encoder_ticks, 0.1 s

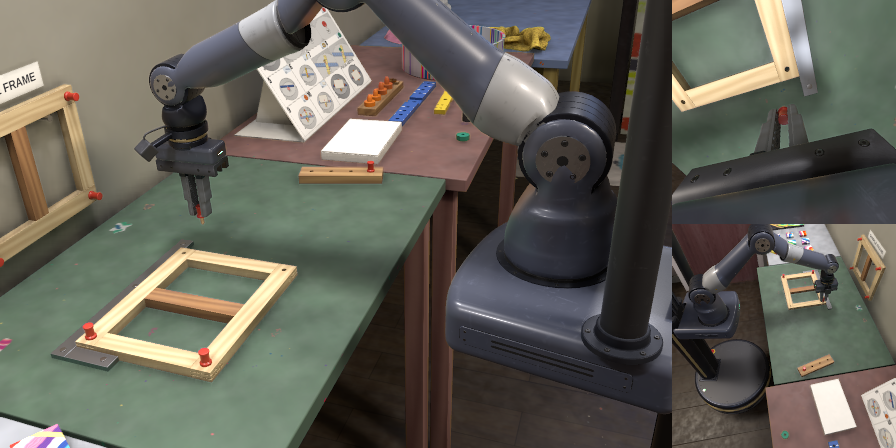R joints -10 58 56 0 66 90, 639 97 85, -1 0 -100, 99 17 -1, 13. Torso joints 541. Base. Camera -142 884 615, 48 -74 -47, -85 -52 -5
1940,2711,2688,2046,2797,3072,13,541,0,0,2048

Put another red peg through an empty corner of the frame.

1908,2734,2646,2049,2814,3102,0,541,0,0,2048
